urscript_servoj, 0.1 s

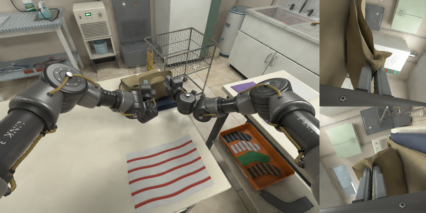R joints 75 20 -123 77 39 -44 -1, 763 -106 982, 96 25 -8, -9 2 -100, 4. L joints 86 -3 -133 75 -11 -76 52, 736 12 979, 100 0 -10, 10 -2 100, 7. Torso joints 779. Base. Head -5 48. Camera 129 -7 1474, 67 -6 -74, -9 -100 0
servoj([1.3058, 0.3574, -2.1464, 1.3449, 0.6864, -0.7710, -0.0195]) # right
rq_move(245) # right
servoj([1.4948, -0.0477, -2.3177, 1.3086, -0.1966, -1.3253, 0.9156]) # left
rq_move(240) # left
set_torso([0.779])
set_base([0.000, 0.000, 0.0000])
set_head([-0.0868, 0.8365])

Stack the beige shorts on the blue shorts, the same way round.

servoj([1.2952, 0.3675, -2.1619, 1.3716, 0.7341, -0.7834, -0.0498]) # right
rq_move(255) # right
servoj([1.4865, -0.0486, -2.3152, 1.3332, -0.2012, -1.3567, 0.9117]) # left
rq_move(244) # left
set_head([-0.0883, 0.8364])
